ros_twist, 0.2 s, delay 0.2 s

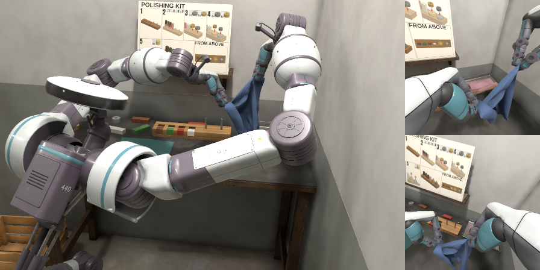R 741 -320 1175, -12 28 -95, 91 41 0, 0, tips 20 50 154, 30 61 155, 6 61 155. L 691 -200 1059, 16 -55 -82, -96 -28 0, 0, tips 21 -47 151, 30 -58 153, 6 -58 153. Base. Camera -586 -866 1582, 78 46 -43, 52 -85 3

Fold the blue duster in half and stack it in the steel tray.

right_twist: {linear: {x: -0.004, y: 0.009, z: 0.016}, angular: {x: -0.12, y: -0.02, z: -0.01}}
right_gripper: {position: 0.000}
right_thumb: {thumb_x: 0.000, thumb_y: 0.000, thumb_z: 0.000}
right_index: {index_x: 0.000, index_y: 0.000, index_z: 0.000}
right_middle: {middle_x: 0.000, middle_y: 0.000, middle_z: 0.000}
left_twist: {linear: {x: 0.022, y: -0.047, z: -0.033}, angular: {x: -0.25, y: -0.11, z: 0.15}}
left_gripper: {position: 0.000}
left_thumb: {thumb_x: 0.000, thumb_y: 0.000, thumb_z: 0.000}
left_index: {index_x: 0.000, index_y: 0.000, index_z: 0.000}
left_middle: {middle_x: 0.000, middle_y: 0.000, middle_z: 0.000}
cmd_vel: {linear: {x: 0.000, y: 0.000}, angular: {z: 0.00}}
